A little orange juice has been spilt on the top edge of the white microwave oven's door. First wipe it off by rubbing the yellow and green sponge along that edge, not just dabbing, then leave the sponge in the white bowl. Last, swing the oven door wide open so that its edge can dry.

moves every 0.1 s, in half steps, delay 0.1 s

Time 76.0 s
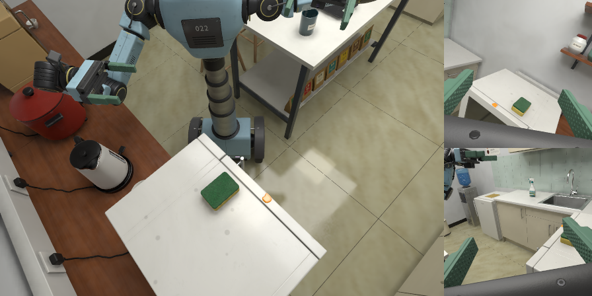C564 R425613352599507486487486402110e372673400 L541588361465507407407488534110e607627451

hold
L498512494498506504500
L497534484497518508500
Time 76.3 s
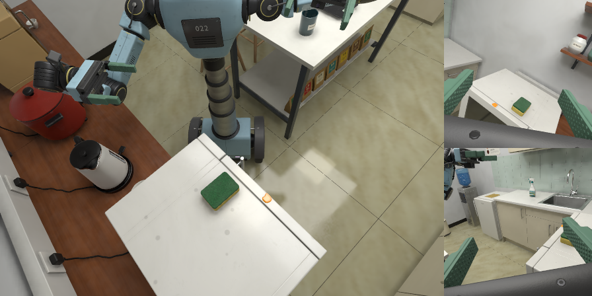C564 R425613352599507486487486402110e372673400 L541588361465507407407487534110e607627451

L495558473493530511500
L493578461492542515500
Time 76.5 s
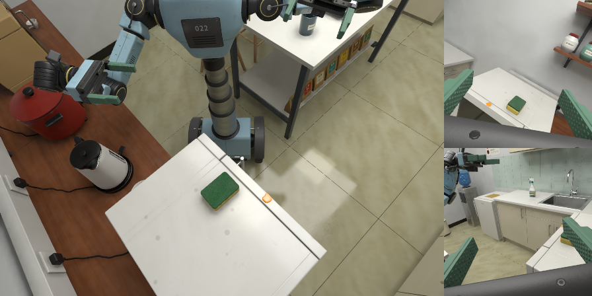C564 R425613352599507486487486402110e372673400 L540593359456504410411485543110e608634448

L489588457492546518500
L488590455493546516500
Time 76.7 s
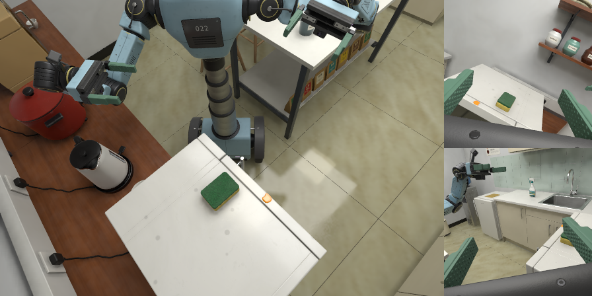C564 R426614352599507486487486402110e372673400 L539602354442498419421481558110e606650442

L480588452495542510500
L467580444500536500500
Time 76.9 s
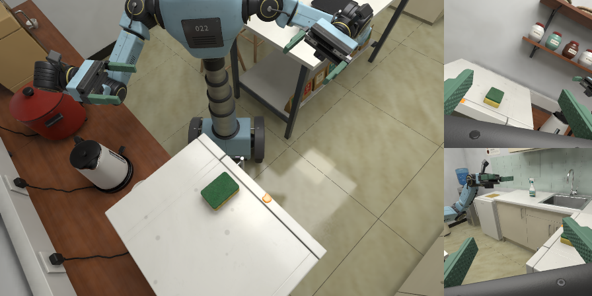C564 R426613352599507486487486402110e372673400 L538613349429493430433477571110e602664438

L451572437507528486500e463522429
L437562433510518475496e471490423
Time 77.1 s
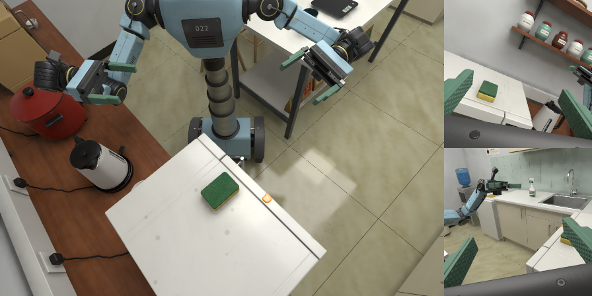C564 R426613352599507486487486402110e372673400 L533621343420494440442478579110e597672432

L430550431515508466500e472466418
L429542429520502459500
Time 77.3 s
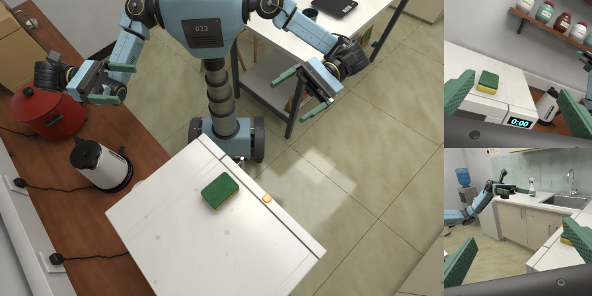C564 R426614352599507486487486402110e372673400 L525628335416505445445480581106e593671423

L429536429520498456500
L428534428519496455497
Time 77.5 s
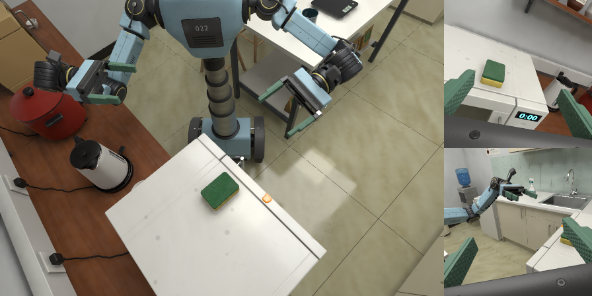C564 R426613352599507486487486402110e372673400 L515633325419527448443483580106e586663407

L429530426519494455500
L430530428519494455500
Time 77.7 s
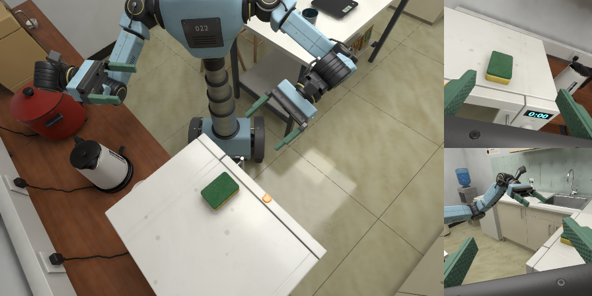C564 R426614352599507486487486402110e372673400 L508636320423540450441487579103e582660402

L432530429519494455500
L433530428519496455497
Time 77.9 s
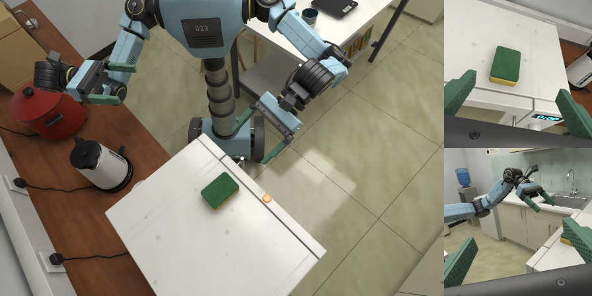C564 R426614352599507486487486402110e372673400 L500640312432556453438491578103e573653392

L444524437516496460500
L458516454511496470500
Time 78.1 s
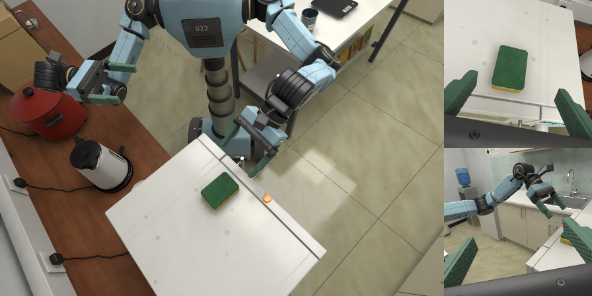C564 R426614352599507486487486402110e372673400 L492643305442570457437496578100e561645384

L479508473506496482500
L495502488502496493500
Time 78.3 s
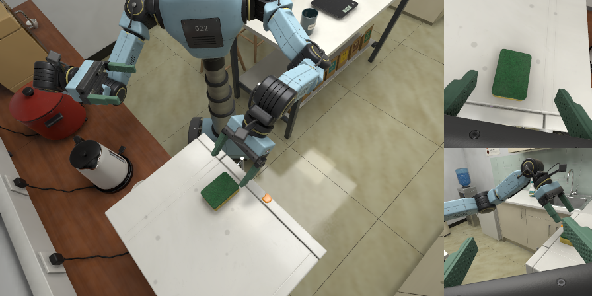C564 R425614352599507486487486402110e372673400 L488645301450577460437499577100e551639380

hold
hold
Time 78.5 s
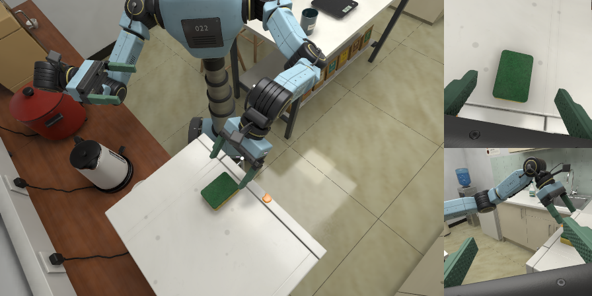C564 R425614352599507486487486402110e372673400 L488645300451578460436500577100e548637379

L502504499
L495518494
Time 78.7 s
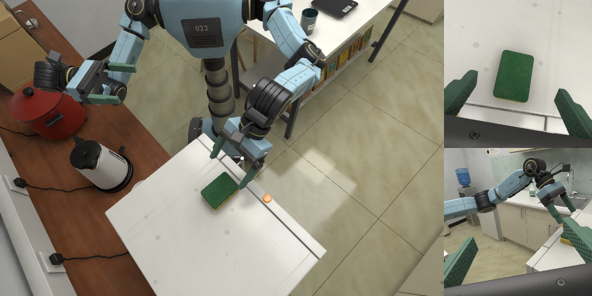C564 R425614352599507486487486402110e372673400 L488645300452578460436500577100e548637379

L489536491
L483552486
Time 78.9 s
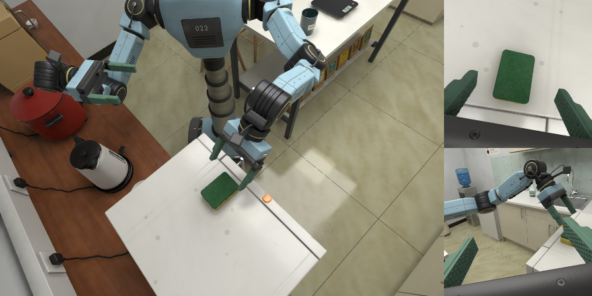C564 R425613352599507486487486402110e372673400 L486649299452577459435500576100e547639379

L479560484
L483554486
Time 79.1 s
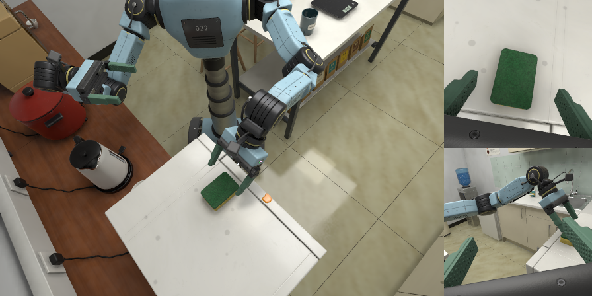C564 R425614352599507486487486402110e372673400 L484655297452578459436500577100e546642379

L488544489
L491536492
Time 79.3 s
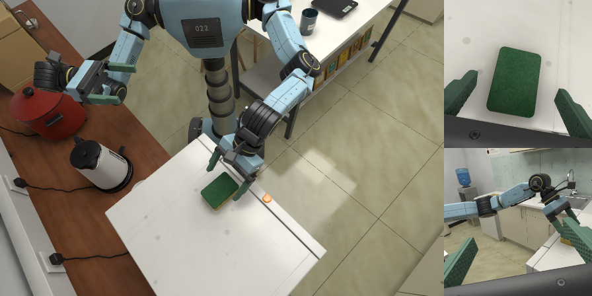C564 R425614352599507486487486402110e372673400 L483660296452577459436500576100e545644379

L492532494
L496518495
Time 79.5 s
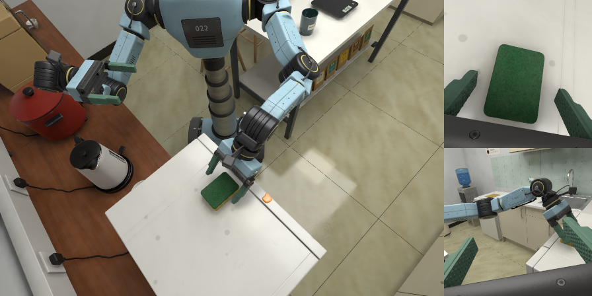C564 R426613352599507486487486402110e372673400 L482663295452578459436500576100e544645379

L499506498
hold
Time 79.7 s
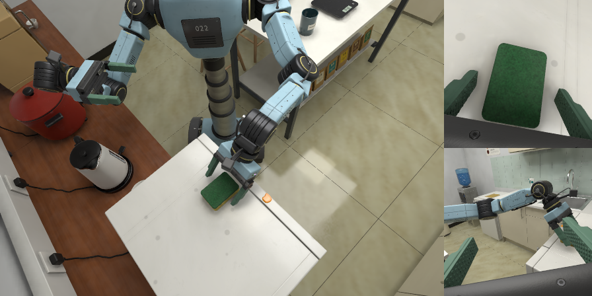C564 R425614352599507486487486402110e372673400 L482665295452577459436500576100e544646379

L500500500502498499460
L500500500502500499460
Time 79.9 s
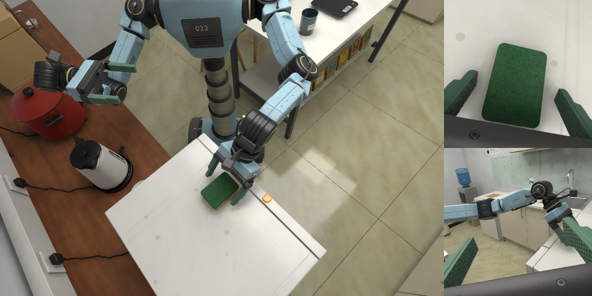C564 R425613352599507486487486402110e372673400 L482665295452578459435500576100e544646379

L500498500500500500460
L500498500498500501460
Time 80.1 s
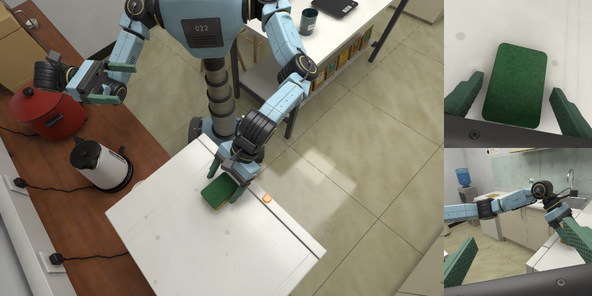C564 R425614352599507486487486402110e372673400 L482665295452578460435500576079e543646379

L500500500500500500465
hold
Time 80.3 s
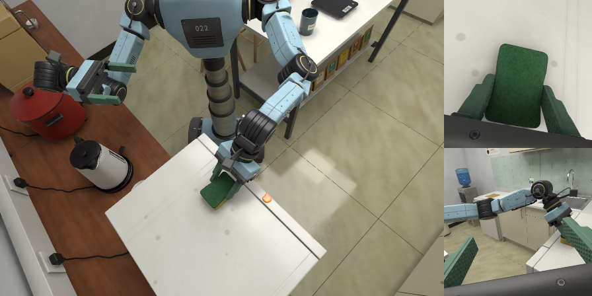C564 R426613352599507486487486402110e372673400 L482664295452578459435500576045e543646379

hold
hold
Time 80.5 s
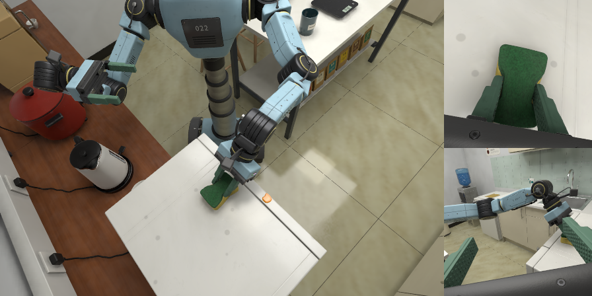C564 R425613352599507486487486402110e372673400 L481664295452578459435500576039e543646379

hold
L500504500500500500497
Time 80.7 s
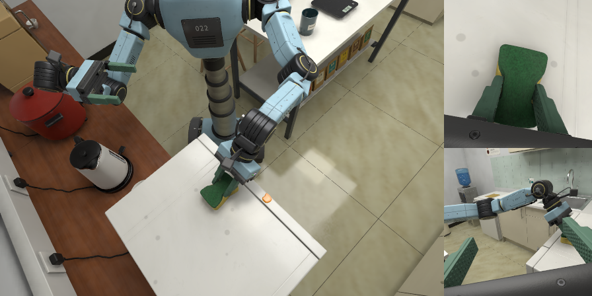C564 R425613352599507486487486402110e372673400 L481664295452578459435500576039e543646379

hold
hold
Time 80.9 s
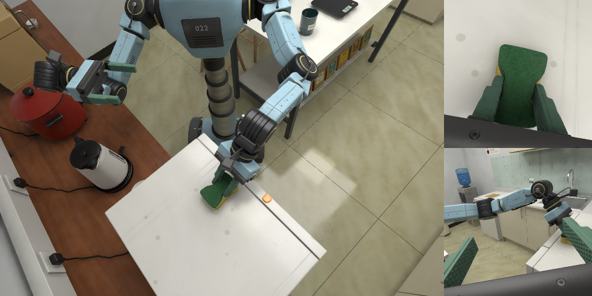C564 R425613352599507486487486402110e372673400 L481664295452577459435500576038e543646379

L500482500
L503460500500498500500
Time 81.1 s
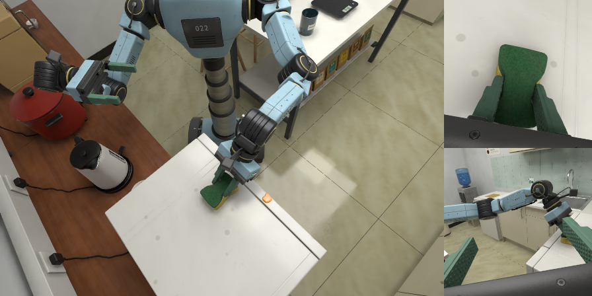C564 R425614352599507486487486402110e372673400 L481664295452578459435500576038e543646379

L511442498500490500500
L524438498500478500500
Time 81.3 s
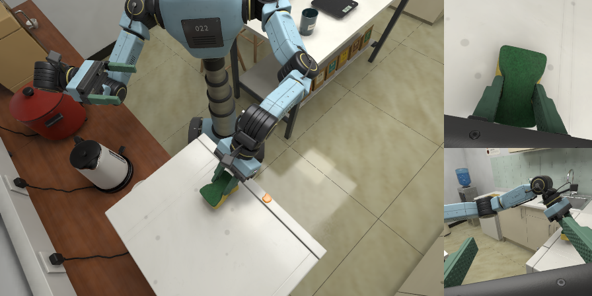C564 R425614352599507486487486402110e372673400 L482659295452578458434500575038e543643378

L539456496500466503500
L549480492498456504500
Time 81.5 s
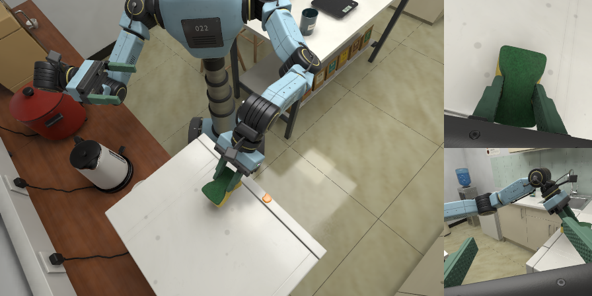C564 R425613352599507486487486402110e372673400 L485652294457577454427500568038e544640378

L553494491498452504500
L553498494498452504500e524510506
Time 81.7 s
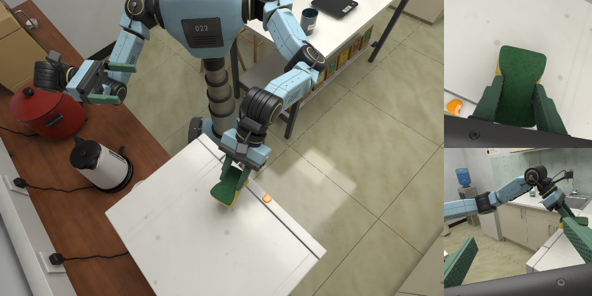C564 R426613352599507486487486402110e372673400 L493650293467576444413499550038e550639380

L553498494498452504500
L553498494500452506500
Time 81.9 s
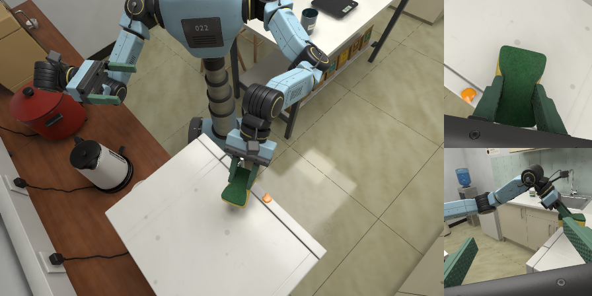C564 R425613352599507486487486402110e372672401 L497650293474576440407498537038e551640380

L554500496501454504500
L550498497500456503500
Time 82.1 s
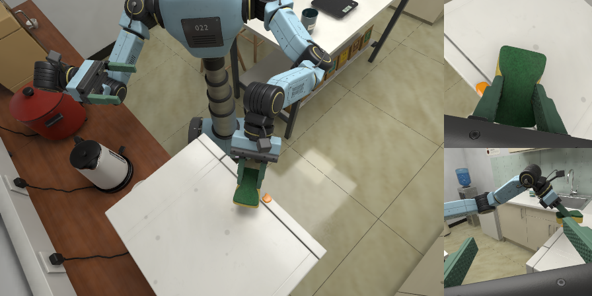C564 R425613352599507486487486402110e372672401 L503650292484575436402496520038e553641381

L540498497500464503500
L527498498500476503500
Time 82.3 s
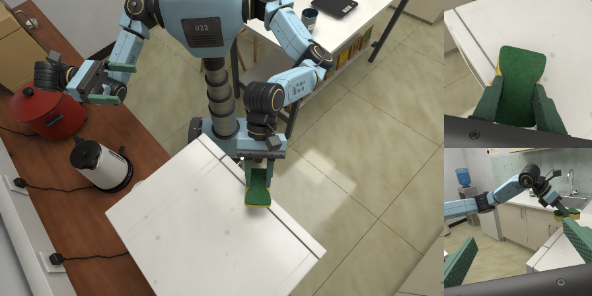C564 R425614352599507486487486402110e372672401 L508650292494575434400495504038e554640381

L514500498500488500500
hold
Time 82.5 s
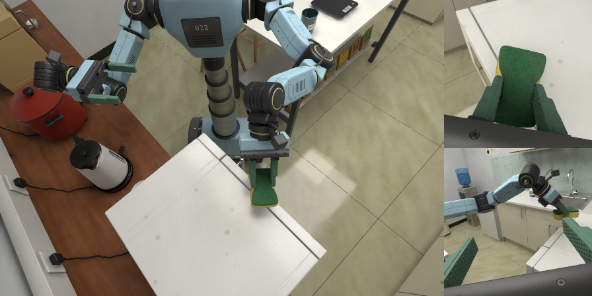C564 R425614352599507486487486402110e372672401 L511650292498575434400494496038e554640381

hold
hold
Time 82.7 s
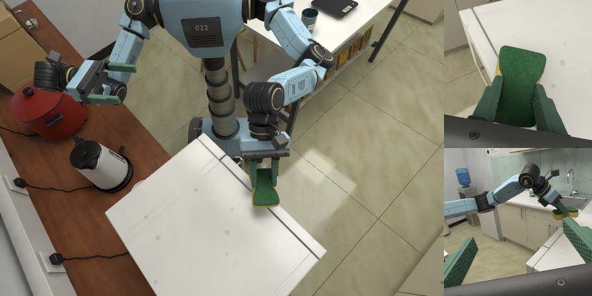C564 R425613352599507486487486402110e372672401 L511650292499575434400495496038e554640381

L511524498
L522552495
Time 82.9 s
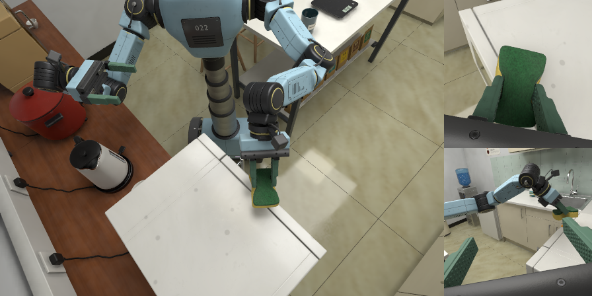C564 R425613352599507486487486402110e372672401 L511650292499575434400495496038e554640381

L521578490
L514586488500498500500
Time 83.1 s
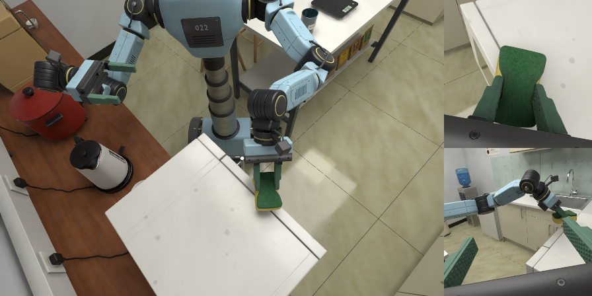C564 R425613352599507486487486402110e372672401 L514657291499575434400495496038e556643382

L511558485503500497500
L511518482505500493500
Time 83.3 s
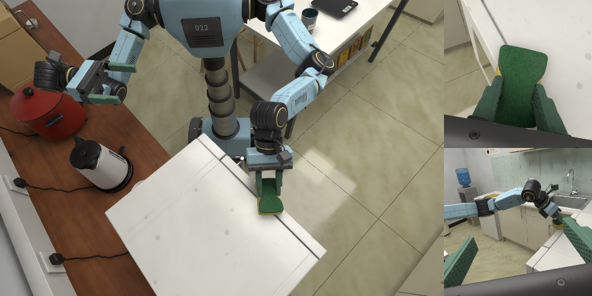C564 R425613352599507486487486402110e372672401 L515666289499575434400495496039e557648383

L500508494508500491500
L487508509508500493500
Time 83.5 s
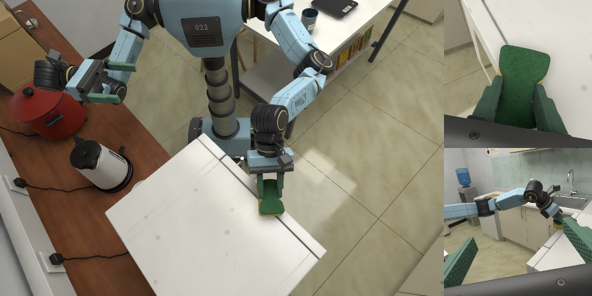C564 R425613353599507486487486402110e372672401 L516666289501576435400497495039e556647383

L477508522
L469506532
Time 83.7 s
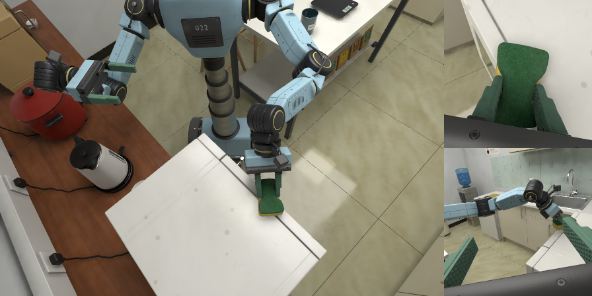C564 R426614352599507486487486402110e372672401 L514666290503577436400499495039e555647382

L460506539
L456506543
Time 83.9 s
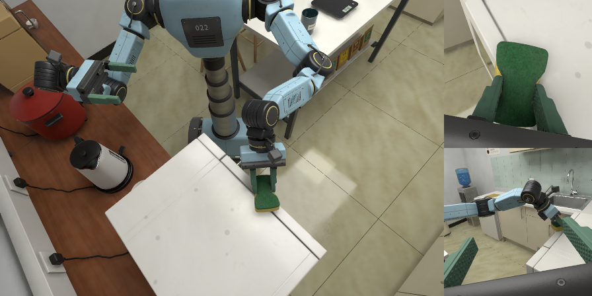C564 R426613352599507486487486402110e372672401 L511666294503577436400500495039e556647382

L455508546
L461508541
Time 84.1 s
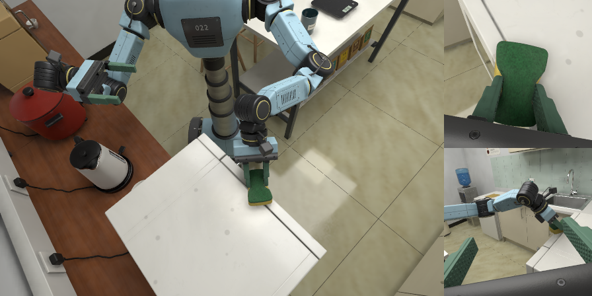C564 R426613352599507486487486402110e372672401 L506666298503577436400500495039e556648382

L488506508
L517506470
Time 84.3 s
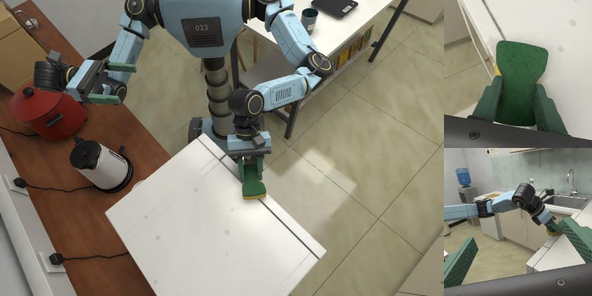C564 R426613352599507486487486402110e372672401 L503666302503577436400500495039e555649382

L540506448
L554506438
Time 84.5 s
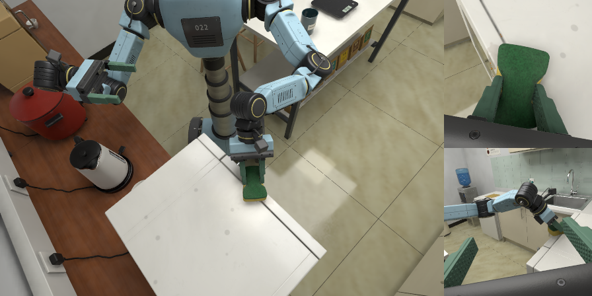C564 R425613353599507486487486402110e372672401 L506666298502577436400500496039e555648382

L559506434
L559506436
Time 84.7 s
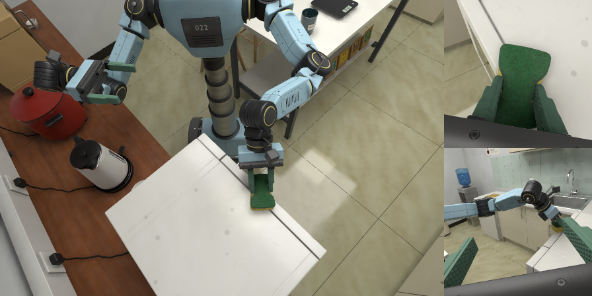C564 R425613352599507486487486402110e372672401 L512666291502577437400499496039e555647382

L553506442
L542506456
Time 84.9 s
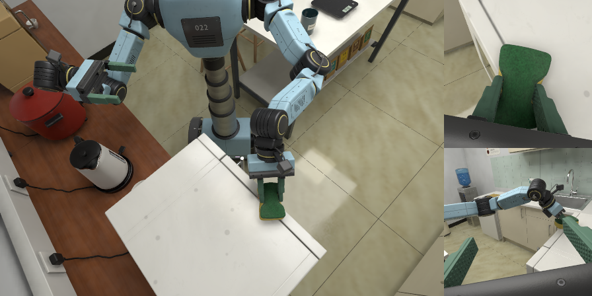C564 R425613352599507486487486402110e372672401 L517666285502578437400499496039e553645381

L506506498
L470506539
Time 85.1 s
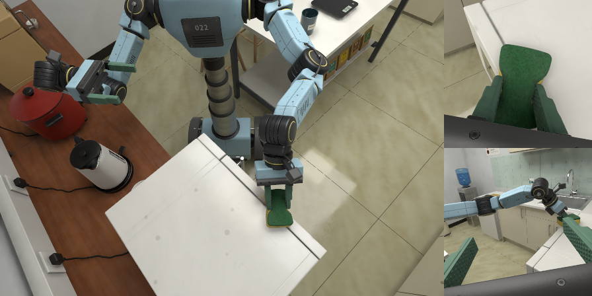C564 R425613352599507486487486402110e372672401 L520666282502577437400499496039e552644381

L451508560
L442508565
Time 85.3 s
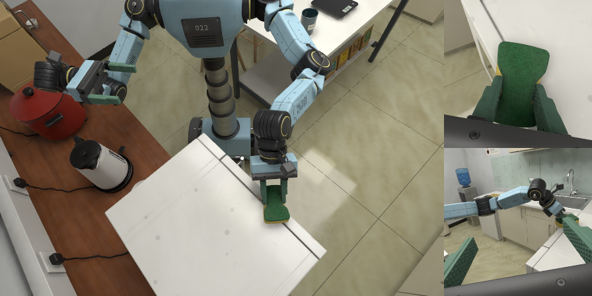C564 R426614352599507486487486402110e372672401 L516666287502577436400499495039e553645381

L441508564
L443508562
